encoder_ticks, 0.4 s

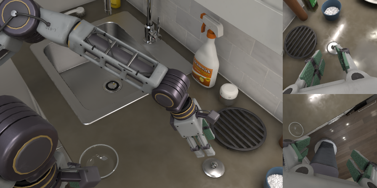R joints 136 11 -105 76 -46 97 -119, 506 41 1227, 0 0 -100, 0 -100 0, 112. L joints -48 141 31 77 119 -46 22, 766 388 1009, 47 0 -88, 3 -100 2, 44. Torso joints 269. Camera 685 -127 1737, -13 67 -73, 98 19 0
3595,2178,850,2914,1528,3152,698,112,1504,3657,2398,2923,3405,1527,2303,44,269

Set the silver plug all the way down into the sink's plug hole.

3596,2178,851,2914,1529,3153,698,112,1407,3701,2458,2832,3378,1573,2317,44,268
